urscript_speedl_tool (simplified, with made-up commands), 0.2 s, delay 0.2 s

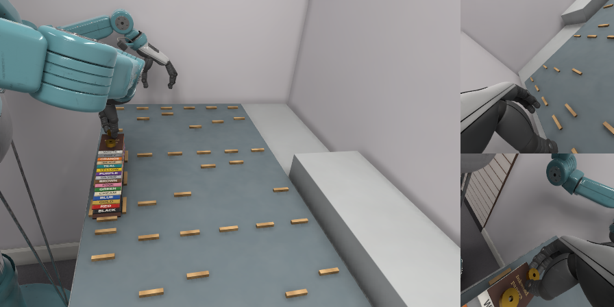R -268 428 756, 0 100 -1, -54 1 84, 17, tips 14 31 124, 24 63 125, 7 63 126. L -206 409 1070, 0 100 0, -97 0 -24, 66, tips 15 -7 124, 21 -87 126, 4 -87 125. Base. Camera 512, 5 52 85, 99 -10 0

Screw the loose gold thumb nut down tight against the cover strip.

right: speedl(in_tool([0.004, 0.001, 0.004, 0.00, 0.01, 1.50]), a=5)
right: rq_move(248)
right: set_thumb([0.002, -0.005, 0.002])
right: set_index([0.000, 0.000, 0.000])
right: set_middle([0.004, 0.006, 0.004])
left: speedl(in_tool([0.000, 0.000, 0.000, 0.00, 0.00, 0.00]), a=5)
left: rq_move(81)
left: set_thumb([0.000, 0.000, 0.000])
left: set_index([0.000, 0.000, 0.000])
left: set_middle([0.000, 0.000, 0.000])
set_base([0.000, 0.000, 0.00])
